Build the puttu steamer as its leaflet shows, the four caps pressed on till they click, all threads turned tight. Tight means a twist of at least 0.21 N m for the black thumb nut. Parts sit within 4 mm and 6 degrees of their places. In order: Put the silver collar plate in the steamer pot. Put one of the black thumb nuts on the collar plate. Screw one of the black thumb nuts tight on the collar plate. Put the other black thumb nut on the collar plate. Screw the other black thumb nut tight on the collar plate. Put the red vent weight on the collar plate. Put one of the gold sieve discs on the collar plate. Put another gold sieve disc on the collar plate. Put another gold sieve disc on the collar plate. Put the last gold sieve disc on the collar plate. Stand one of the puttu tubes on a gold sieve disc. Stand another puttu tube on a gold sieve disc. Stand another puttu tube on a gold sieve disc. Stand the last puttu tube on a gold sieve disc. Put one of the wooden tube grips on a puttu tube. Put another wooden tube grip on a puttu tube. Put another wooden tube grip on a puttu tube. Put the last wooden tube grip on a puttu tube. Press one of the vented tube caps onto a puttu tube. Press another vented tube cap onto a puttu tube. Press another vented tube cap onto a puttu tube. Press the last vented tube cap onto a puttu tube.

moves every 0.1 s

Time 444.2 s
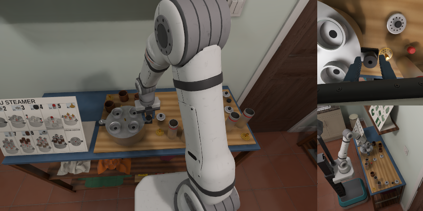C550 R486660360499600500597500523037e511527311

R500500500500438499500
R500500500500438499500
R501499500499438500500
R500500500499438500500
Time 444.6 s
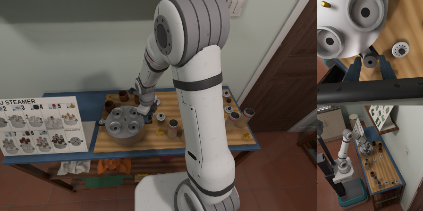C550 R486660360500600500546500589037e511527311

R500500500500438500500
R500500500500438500500
R500499500500438500500
R500500501500438500500
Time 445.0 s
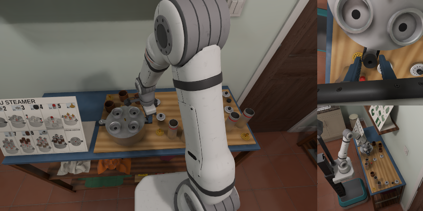C550 R486660360500600500452500588037e511527311

R500500500500438500500
R500500500500438500500
R500499500500438500500
R500499500500440500500
